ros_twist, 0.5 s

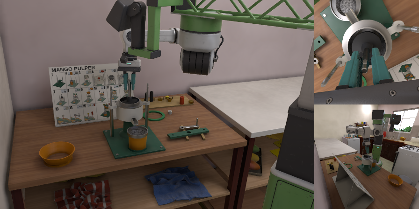R 667 -12 247, -10 12 -99, 80 60 -1, 21. Base. Camera -175 910 703, 55 -74 -40, -79 -61 4

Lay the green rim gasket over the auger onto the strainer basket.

twist: {linear: {x: 0.000, y: -0.002, z: 0.091}, angular: {x: 0.00, y: 0.00, z: 0.00}}
gripper: {position: 0.021}
cmd_vel: {linear: {x: 0.000, y: 0.000}, angular: {z: 0.000}}
